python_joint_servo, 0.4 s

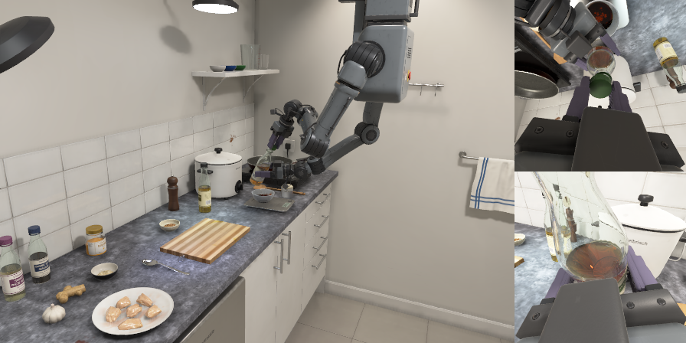R joints 3 3 -37 63 20 21 -3, 550 -31 174, 95 30 -5, 31 -92 26, 68. L joints 23 6 -63 102 65 -91 150, 469 -21 307, 47 -9 -88, 47 87 15, 31. Torso joints 771. Base. Camera -234 1686 708, 40 -87 -28, -91 -42 1
right.servo_j([0.051, 0.052, -0.640, 1.108, 0.347, 0.359, -0.047])
right.gripper.move(0.068)
left.servo_j([0.410, 0.097, -1.105, 1.784, 1.130, -1.588, 2.613])
left.gripper.move(0.031)
torso.move(0.771)
base.move(0.000, 0.000, 0.000)

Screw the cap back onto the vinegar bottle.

right.servo_j([0.048, 0.054, -0.642, 1.122, 0.346, 0.360, -0.047])
right.gripper.move(0.058)
left.servo_j([0.419, 0.108, -1.118, 1.797, 1.137, -1.602, 2.620])
left.gripper.move(0.000)
